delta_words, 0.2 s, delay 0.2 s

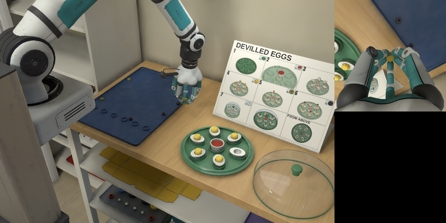R 42 784 1171, -10 99 3, 61 4 79, 19, tips 0 -18 147, 17 -5 147, 10 14 147, -10 15 147, -16 -5 147. Base. Camera 867, -2 58 81, 100 4 0

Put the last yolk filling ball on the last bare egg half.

R right 58 near 87 tipnear 1 tipright 1 close 15t500504498i494502497m497496498r504495497l505502498 B500500500
